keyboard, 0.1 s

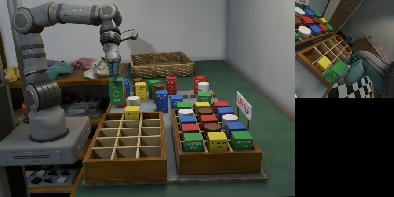R -110 234 914, 0 100 1, 0 1 -100, 24, tips 13 14 104, 13 64 105, 5 38 54. Base. Camera 415, -1 31 95, 100 4 0

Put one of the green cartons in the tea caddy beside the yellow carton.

> a2 f8 s3 x15
